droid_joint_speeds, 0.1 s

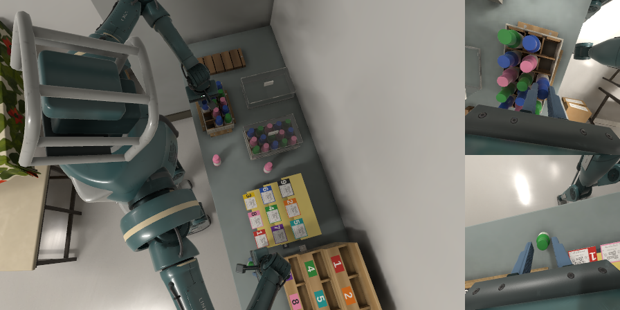R joints 66 96 -108 118 80 -64 35, 196 -431 887, -24 6 -97, 20 98 1, 37. L joints 73 53 -110 126 -119 70 -22, 310 194 894, 0 0 -100, -98 20 0, 19. Torso joints 502. Base. Camera 171 -325 1973, 12 25 -96, 89 -46 0

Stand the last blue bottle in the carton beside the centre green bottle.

[-0.04, -0.05, -0.04, -0.03, -0.07, 0.11, 0.05, 0.66, -0.08, -0.05, -0.02, -0.10, -0.07, -0.06, 0.00, 1.00, 0.000, 0.000, 0.000, 0.00]
